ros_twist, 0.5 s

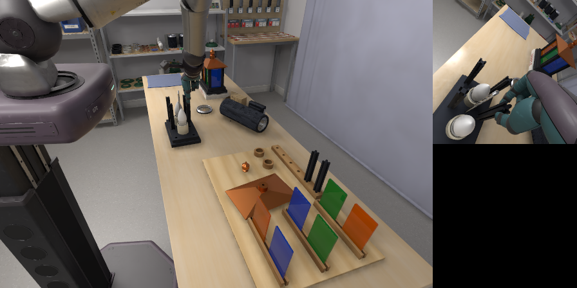R 322 459 166, -1 -1 -100, -19 98 -1, 4, tips 15 32 124, 16 58 126, 7 45 63, -10 43 55, -22 42 50. Base. Camera 367 -487 578, 7 82 -56, 100 -8 1

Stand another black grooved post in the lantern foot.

twist: {linear: {x: -0.001, y: 0.000, z: -0.001}, angular: {x: 0.00, y: 0.00, z: 0.00}}
gripper: {position: 0.000}
thumb: {thumb_x: 0.000, thumb_y: 0.000, thumb_z: 0.000}
index: {index_x: 0.000, index_y: 0.000, index_z: 0.000}
middle: {middle_x: 0.000, middle_y: 0.000, middle_z: 0.000}
ring: {ring_x: 0.000, ring_y: 0.000, ring_z: 0.000}
little: {little_x: 0.000, little_y: 0.000, little_z: 0.000}
cmd_vel: {linear: {x: 0.000, y: 0.000}, angular: {z: 0.000}}
